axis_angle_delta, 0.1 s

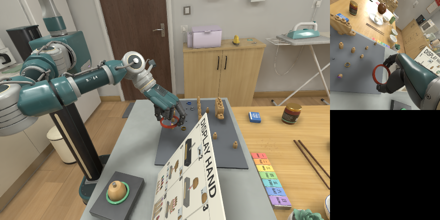R 504 -361 154, 0 0 -100, 90 -43 0, 63, tips 15 8 125, 23 86 125, 7 86 125, -10 43 56, -22 42 51. Base. Camera 498 -838 513, -1 83 -55, 100 -5 -9

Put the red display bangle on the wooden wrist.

position: -3.7 -3.9 -0.5; rotation: -0.16 0.27 -0.95 1.6; gripper: 4.8; thumb: 0.0 1.2 0.0; index: -0.1 -0.6 0.0; middle: 0.0 -0.5 -0.1; ring: 0.0 0.0 0.0; little: 0.0 0.0 0.0
base: 0.0 0.0 0.0
